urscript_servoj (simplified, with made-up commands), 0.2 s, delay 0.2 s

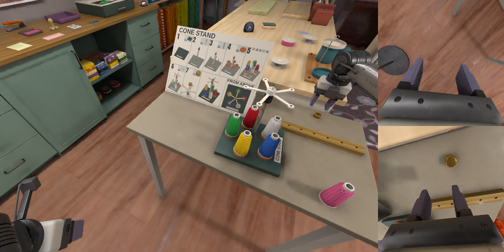R joints 111 81 -111 54 -87 92 -145, 396 -778 92, 0 1 -100, -88 -47 0, 42. L joints 104 48 -105 128 78 -71 58, 455 164 79, 30 -12 -95, -41 -91 -1, 66. Torso joints 497. Base. Head -32 47. Camera 228 -42 526, 58 -36 -73, -53 -85 0
right: servoj([1.9391, 1.4217, -1.9404, 0.9479, -1.5179, 1.6016, -2.5390])
right: rq_move(140)
left: servoj([1.8071, 0.8448, -1.8265, 2.2315, 1.3600, -1.2349, 1.0102])
left: rq_move(75)
set_torso([0.497])
set_base([0.000, 0.000, 0.0000])
set_head([-0.5565, 0.8195])

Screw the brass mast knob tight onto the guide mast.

right: servoj([1.7750, 1.3288, -1.9828, 0.6535, -1.3677, 1.4792, -2.7829])
left: servoj([1.8065, 0.8449, -1.8269, 2.2313, 1.3590, -1.2342, 1.0102])
set_base([0.000, 0.000, 0.0001])
